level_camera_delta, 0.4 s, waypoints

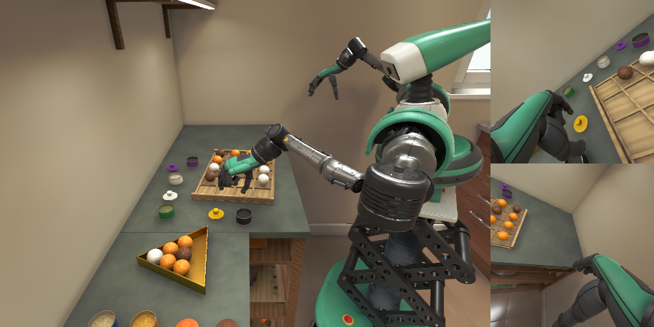R 343 293 1174, 0 100 0, -84 0 54, 96, tips 15 -12 123, 21 106 124, 4 106 125, -13 107 122, -28 104 102. L -42 453 683, -18 98 0, 98 18 -1, 34, tips 15 -13 124, 15 -80 125, 6 -44 74, -10 -41 66, -21 -39 59. Camera 544, 0 47 88, 100 1 0

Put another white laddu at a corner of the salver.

R500500500 L593507629500508485499t500499500i500500500r500500499l500500500
